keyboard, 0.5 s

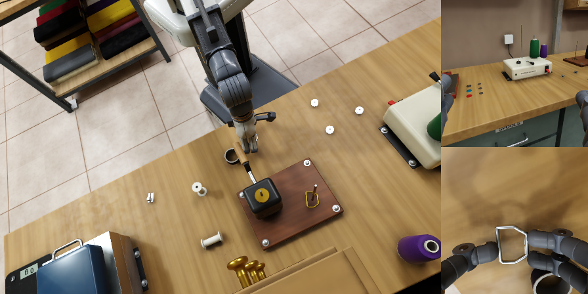R -88 760 371, 1 100 -3, 5 -3 -100, 26, tips 0 -23 130, 12 19 131, -12 19 131. L 462 575 926, 5 7 -100, -99 9 -5, 126, tips 0 75 145, 12 -74 147, -12 -74 147. Camera 779, -21 88 42, 97 23 0

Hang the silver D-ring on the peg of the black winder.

R> d39 r24 s24 k7 e18 l2 x15 thumb 0 2 0 index 0 -2 -1 middle 0 -2 -1
